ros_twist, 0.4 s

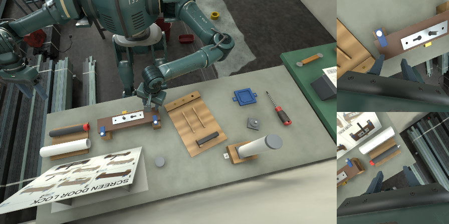R 436 -363 213, 37 -6 -93, -18 -98 0, 56. L 463 92 109, 3 -17 -98, -41 -90 14, 46. Base. Camera 765 180 740, -39 -1 -92, 5 100 -3

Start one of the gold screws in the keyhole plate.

right_twist: {linear: {x: 0.000, y: 0.000, z: 0.000}, angular: {x: 0.00, y: 0.00, z: 0.00}}
right_gripper: {position: 0.056}
left_twist: {linear: {x: -0.075, y: 0.211, z: -0.045}, angular: {x: 0.27, y: 0.21, z: 1.57}}
left_gripper: {position: 0.046}
cmd_vel: {linear: {x: 0.000, y: 0.000}, angular: {z: 0.000}}
